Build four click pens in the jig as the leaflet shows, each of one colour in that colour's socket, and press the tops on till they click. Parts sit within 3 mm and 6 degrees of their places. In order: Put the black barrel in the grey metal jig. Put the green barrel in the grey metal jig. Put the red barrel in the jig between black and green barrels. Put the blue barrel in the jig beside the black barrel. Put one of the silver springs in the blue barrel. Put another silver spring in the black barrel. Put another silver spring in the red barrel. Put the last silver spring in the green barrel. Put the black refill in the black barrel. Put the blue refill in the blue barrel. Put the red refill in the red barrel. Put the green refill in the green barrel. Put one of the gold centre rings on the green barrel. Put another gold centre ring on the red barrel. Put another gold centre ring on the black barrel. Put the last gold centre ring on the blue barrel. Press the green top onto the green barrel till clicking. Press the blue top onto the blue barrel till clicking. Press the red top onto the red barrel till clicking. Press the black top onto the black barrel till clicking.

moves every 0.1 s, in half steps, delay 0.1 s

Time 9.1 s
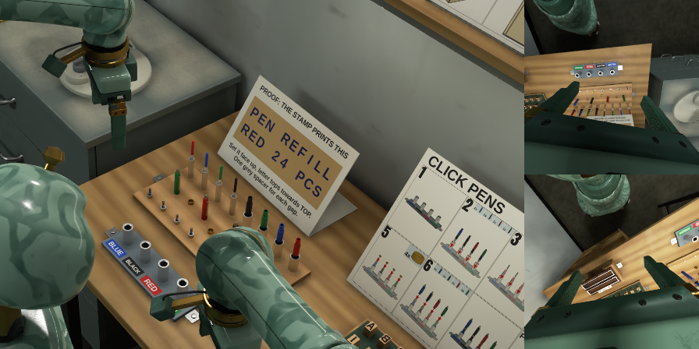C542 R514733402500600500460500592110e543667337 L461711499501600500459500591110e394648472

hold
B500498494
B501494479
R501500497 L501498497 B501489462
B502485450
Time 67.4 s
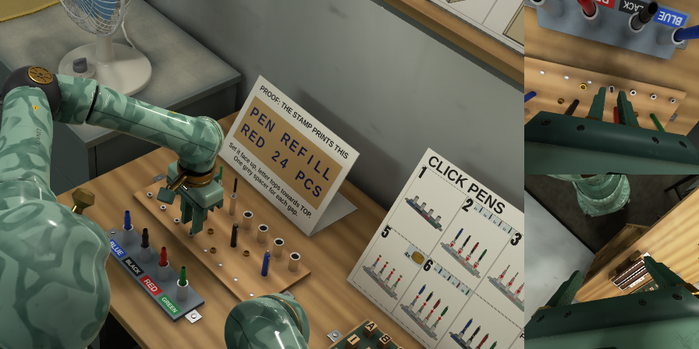C542 R523733378500600500479500598110e539667308 L497781510500600500432500574022e431698498

L500518500
L500508500
hold
hold
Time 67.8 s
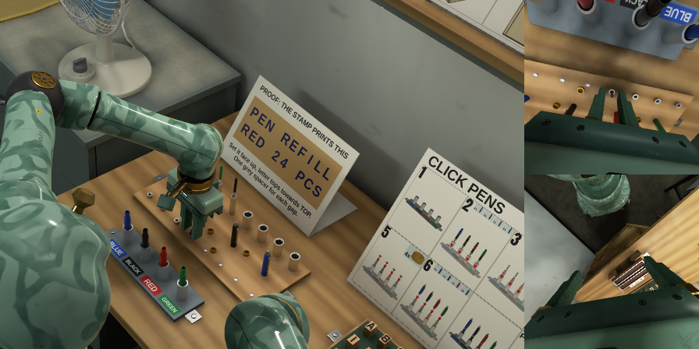C542 R523733378500600500479500598110e539667308 L497784510500600500432500574022e432701498

L499498498500500500478
hold
hold
L500500500
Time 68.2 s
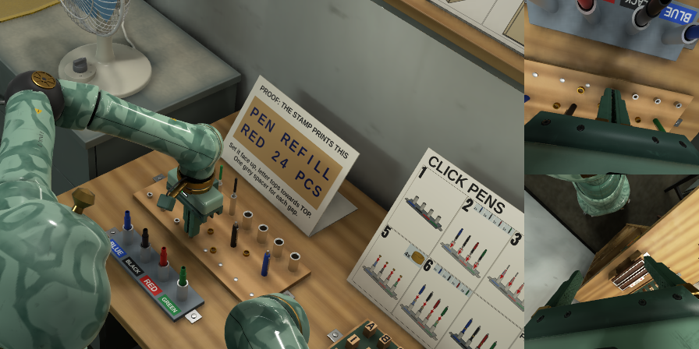C542 R523733378500600500479500598110e539667308 L497784510500600500432500574004e432701498

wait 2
L500484500
L499466498
L499446488
L499432474
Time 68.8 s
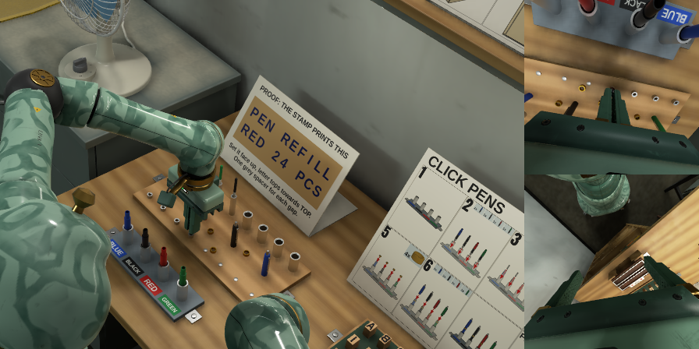C542 R523733378500600500479500598110e539667308 L497781510500600500432500574004e431699498

L496428452e480460492
L497430432
L495440419500500500500
L497450410
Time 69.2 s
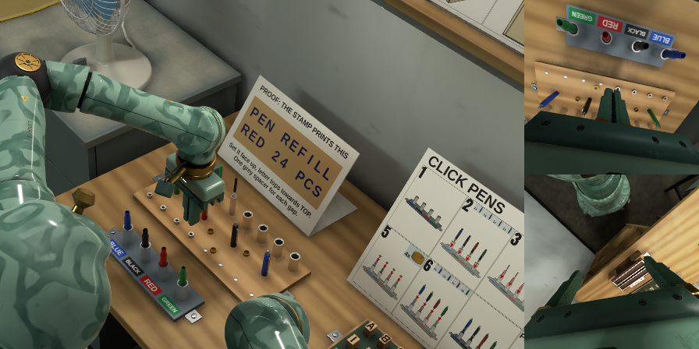C542 R523733378500600500479500598110e539667308 L497766501500600500432500574004e428690496

L496462406
L496470406
L496486420
L497502439
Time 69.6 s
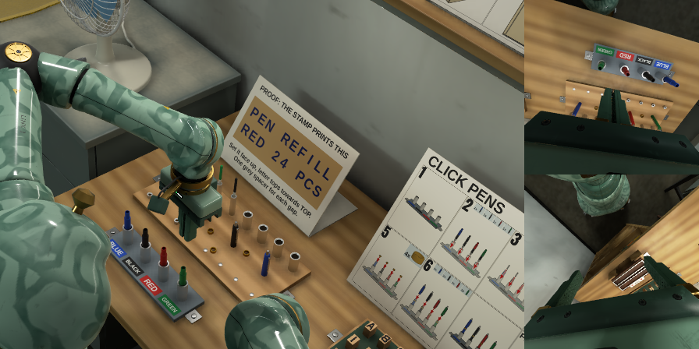C542 R523733378500600500479500598110e539667308 L496757481500600501432499574004e427686495

L499514467
L501518487
L499512496
hold
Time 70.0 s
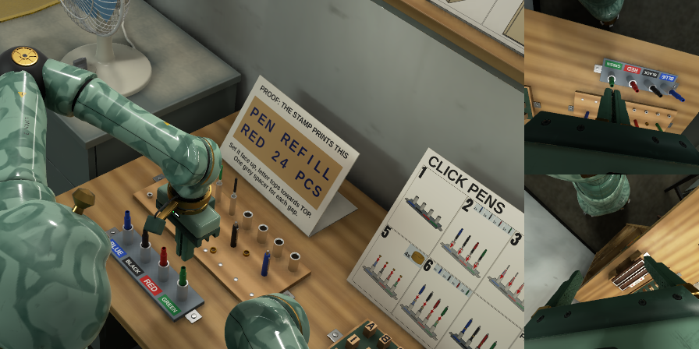C542 R523733378500600500479500598110e539667308 L496759473500600500432500574004e429689496

hold
hold
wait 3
L498510501
L498518501
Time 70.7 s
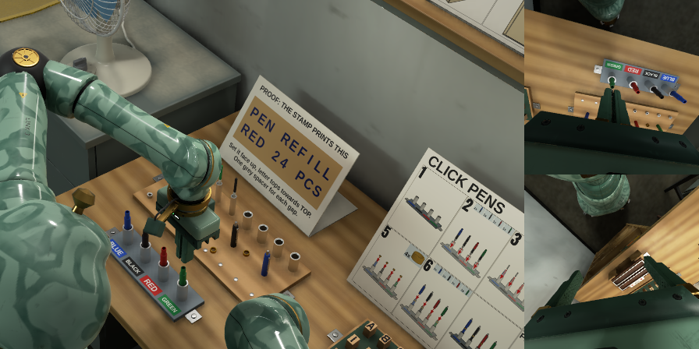C542 R523733378500600500479500598110e539667308 L496760473500600500432500574004e430689496

L498518501
L498512501
L500508500
L500506500
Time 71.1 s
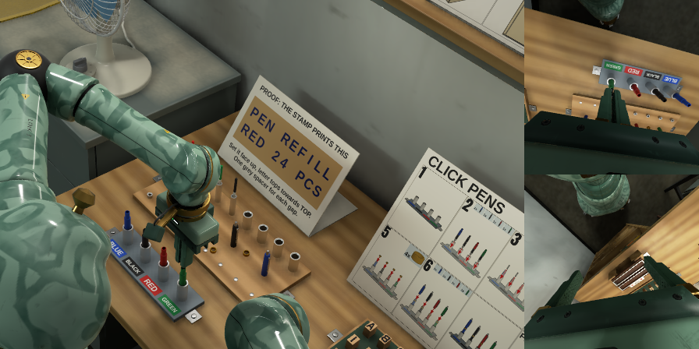C542 R523733378500600500479500598110e539667308 L496764473500600500432500574004e430690496

L499508498
L499512498
hold
hold
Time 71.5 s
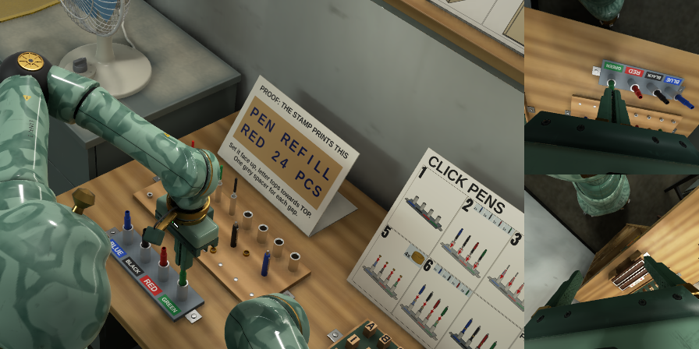C542 R523733378500600500479500598110e539667308 L496766473500600500432500574004e430691497

hold
L499500498500500500518
hold
hold
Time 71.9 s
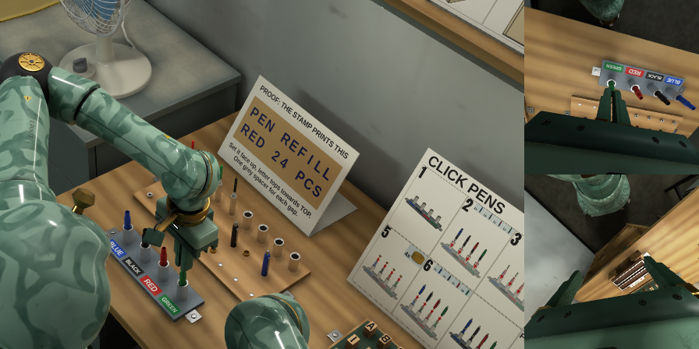C542 R523733378500600500479500598110e539667308 L496766473500600500432500574019e430692497

L500498500
hold
hold
hold
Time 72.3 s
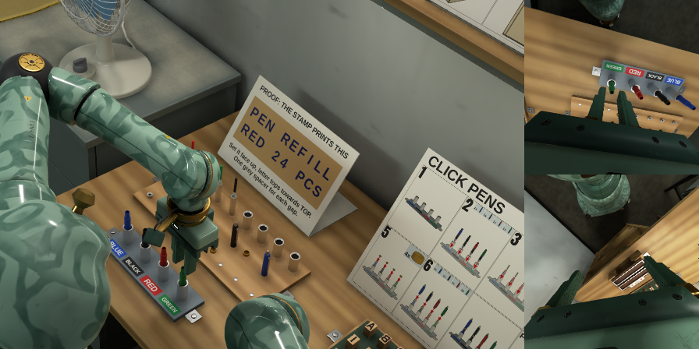C542 R523733378500600500479500598110e539667308 L496766473500600500432500574022e430692497

L498490501
L499480503
L507470522
L518466544e493500500
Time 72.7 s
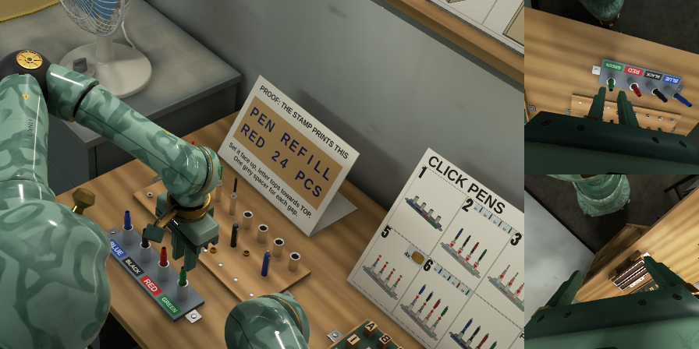C542 R523733378500600500479500598110e539667308 L496763474500600500432500574022e430690497

L527468571
L533476591
L538484598
L540488601
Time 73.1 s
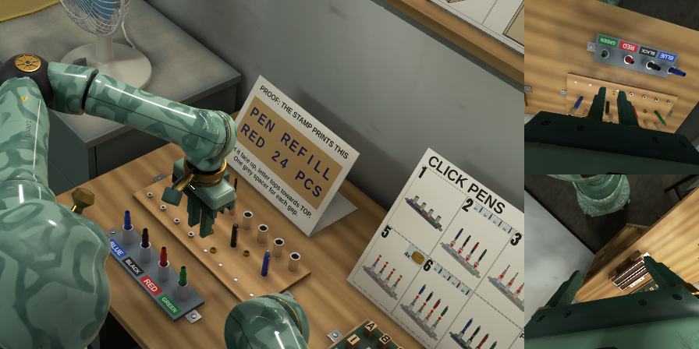C542 R523733378500600500479500598110e539667308 L502757490500600499432500574022e430692497

L539492602502500499500
L537496603
L539500602
L540504597
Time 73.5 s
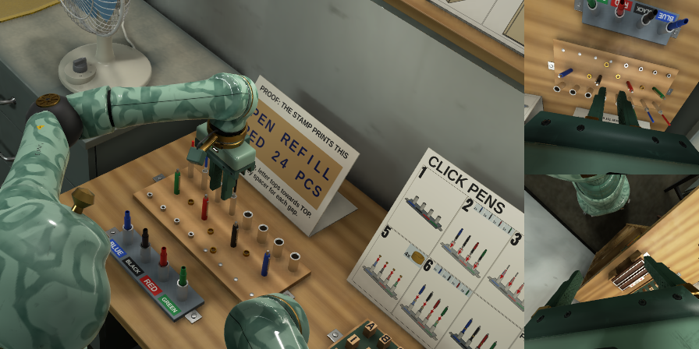C542 R523733378500600500479500598110e539667308 L510756513500600499432501573022e439712498

L533510579
L524516559
L513518533
L505518511
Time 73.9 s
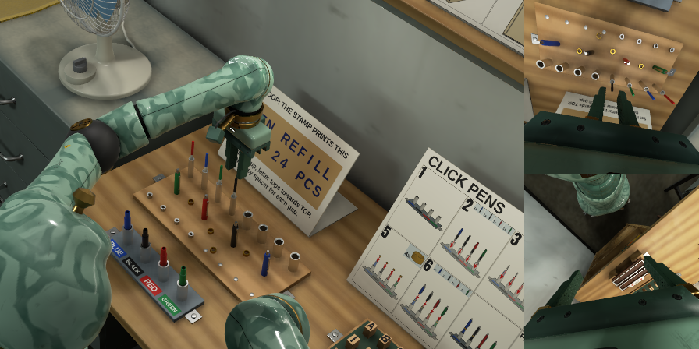C542 R523733378500600500479500598110e539667308 L517758528500600499432501574022e454722496

L500510500
L499504498
hold
hold
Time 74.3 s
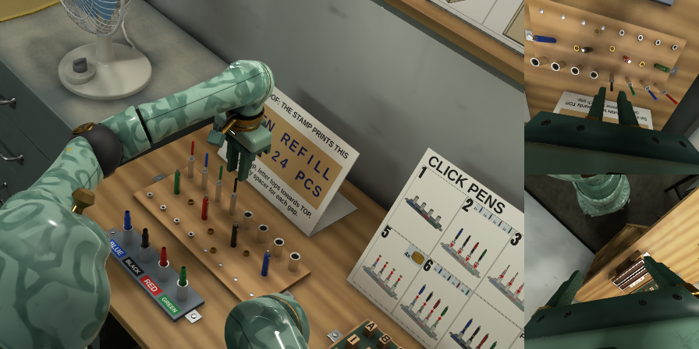C542 R523733378500600500479500598110e539667308 L517761528500600500432500573022e455723495

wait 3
L499514498
L498530497
L498530497
L499520498
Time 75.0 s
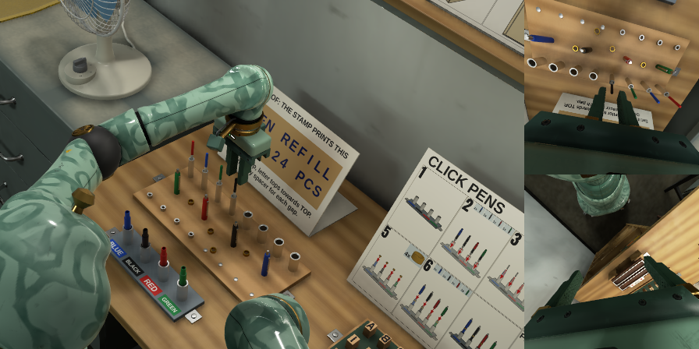C542 R523733378500600500479500598110e539667308 L517764528500600500432500573022e454725495

L500510500
hold
hold
L499498498500500500478
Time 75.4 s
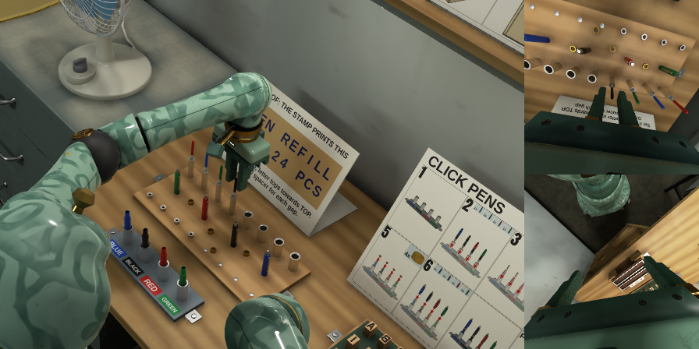C542 R523733378500600500479500598110e539667308 L517767528500600500432500573022e454726495

hold
hold
hold
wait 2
L500480500
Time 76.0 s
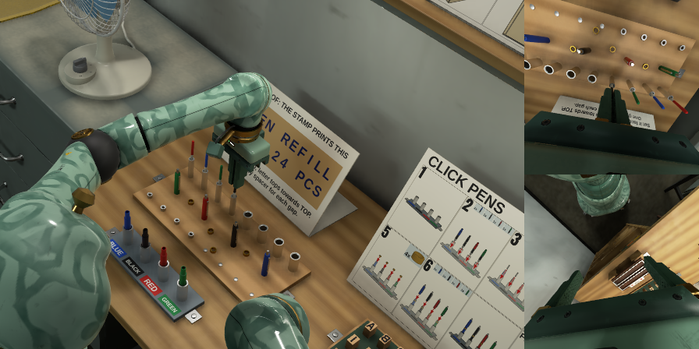C542 R523733378500600500479500598110e539667308 L517767528500600500432500573004e454726495

L500458500
L498432501
L495420496
L473420478
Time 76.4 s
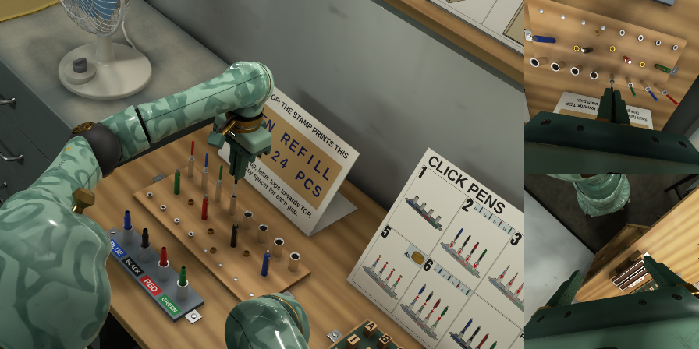C542 R523733378500600500479500598110e539667308 L517759528500600500432500573004e454722496

L445434455
L421450438
L414464428
L415474422
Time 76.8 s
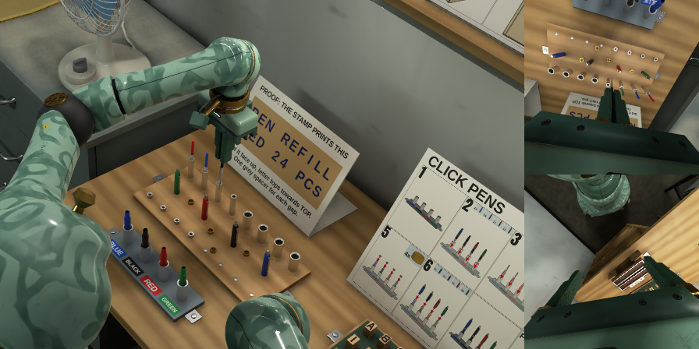C542 R523733378500600500479500598110e539667308 L507744520501600501432499573004e440708499

L415480422e403366457
L412488425e409406448
L412496429e418438447
L426506439
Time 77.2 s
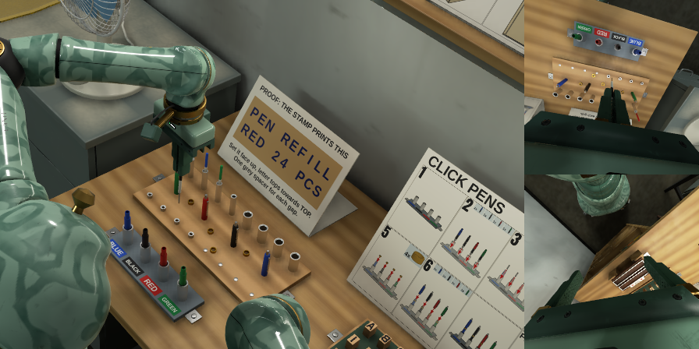C542 R523733377500600500479500598110e539667308 L489740504501600501432499574004e417680491

L448512453
L473518475
L492518491
L500512500
